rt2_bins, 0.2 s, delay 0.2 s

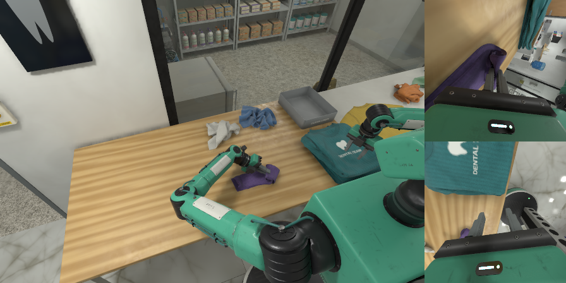R 380 -320 221, -1 0 -100, -94 -35 0, 48. L 511 2 39, -43 -76 -49, -24 -42 87, 7. Base. Camera -24 441 990, 64 -19 -74, -30 -95 -2

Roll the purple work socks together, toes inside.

0 128 128 128 128 128 128 143 128 128 130 128 128 128 217 128 128 128
